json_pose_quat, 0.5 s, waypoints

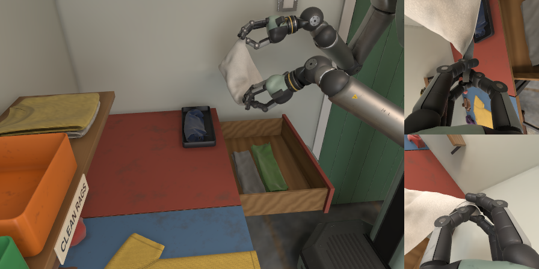R 583 -243 1229, 97 -6 -24, 18 -47 86, 0, tips 0 -1 141, 23 -2 142, 0 13 148, -23 -3 143. L 588 -67 1065, 67 -42 -61, -54 28 -79, 0, tips 0 -1 140, 23 3 142, 0 -15 149, -23 3 143. Base. Camera 813 790 1511, -6 -84 -54, -100 9 -3
{"right": {"position": [0.583, -0.243, 1.229], "rotation": [0.335, 0.684, 0.389, 0.518], "gripper": 0.000, "thumb": [0.000, -0.001, 0.141], "index": [0.023, -0.002, 0.142], "middle": [0.000, 0.013, 0.148], "ring": [-0.023, -0.003, 0.143]}, "left": {"position": [0.588, -0.067, 1.065], "rotation": [0.203, -0.452, 0.775, -0.392], "gripper": 0.000, "thumb": [0.000, -0.001, 0.140], "index": [0.023, 0.003, 0.142], "middle": [0.000, -0.015, 0.149], "ring": [-0.023, 0.003, 0.143]}, "base": [0.000, 0.000, 0.000]}

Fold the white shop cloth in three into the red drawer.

{"right": {"position": [0.583, -0.244, 1.229], "rotation": [0.333, 0.684, 0.392, 0.516], "thumb": [0.000, 0.008, 0.135], "middle": [0.000, -0.002, 0.142], "ring": [-0.023, -0.002, 0.143]}, "left": {"position": [0.588, -0.067, 1.064], "rotation": [0.206, -0.451, 0.776, -0.389], "thumb": [0.000, -0.010, 0.136], "index": [0.023, 0.002, 0.143], "middle": [0.000, 0.003, 0.142], "ring": [-0.023, 0.002, 0.143]}}
